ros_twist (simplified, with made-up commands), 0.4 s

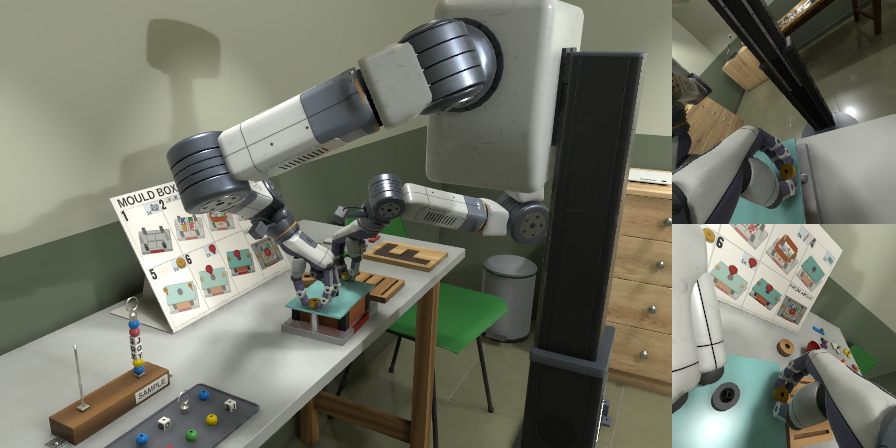R 371 -107 80, 0 1 -100, 91 -42 0, 16, tips 15 32 125, 24 63 125, 5 63 125, -11 43 56, -22 42 51. L 363 48 80, 0 0 -100, 93 37 0, 17, tips 15 -30 124, 24 -61 126, 6 -62 126, -10 -43 56, -22 -42 51. Base. Camera -198 970 574, 46 -83 -30, -87 -49 1

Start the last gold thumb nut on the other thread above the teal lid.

right_twist: {linear: {x: 0.000, y: 0.000, z: 0.000}, angular: {x: 0.00, y: 0.00, z: -0.06}}
right_gripper: {position: 0.002}
right_thumb: {thumb_x: -0.003, thumb_y: -0.010, thumb_z: 0.003}
right_index: {index_x: 0.000, index_y: 0.000, index_z: 0.000}
right_middle: {middle_x: 0.002, middle_y: 0.001, middle_z: 0.000}
right_ring: {ring_x: 0.000, ring_y: 0.000, ring_z: 0.000}
right_little: {little_x: 0.000, little_y: 0.000, little_z: 0.000}
left_twist: {linear: {x: 0.000, y: 0.000, z: 0.003}, angular: {x: 0.00, y: 0.00, z: -0.06}}
left_gripper: {position: 0.001}
left_thumb: {thumb_x: 0.002, thumb_y: -0.008, thumb_z: -0.004}
left_index: {index_x: 0.000, index_y: 0.000, index_z: 0.000}
left_middle: {middle_x: 0.000, middle_y: 0.003, middle_z: -0.002}
left_ring: {ring_x: 0.000, ring_y: 0.000, ring_z: 0.000}
left_little: {little_x: 0.000, little_y: 0.000, little_z: 0.000}
cmd_vel: {linear: {x: 0.000, y: 0.000}, angular: {z: 0.000}}
